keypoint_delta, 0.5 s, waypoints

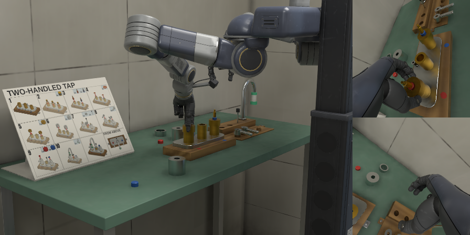R 179 234 1906, 0 100 0, -76 0 66, 68, tips 15 5 124, 24 88 126, 6 88 126, -10 40 66, -21 39 60. L 44 383 1679, 0 100 1, -7 1 -100, 37, tips 15 -21 124, 24 -73 125, 6 -73 125, -9 -41 56, -22 -42 51. Base. Camera 487, 0 20 98, 100 0 0

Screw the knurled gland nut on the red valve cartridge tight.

R500500500503500497497500503t500500500i500500500m500500500r500500500l500500500 L500500500498501515503501485t502473491i498514496m500513495r499498499l500500500 B500500500
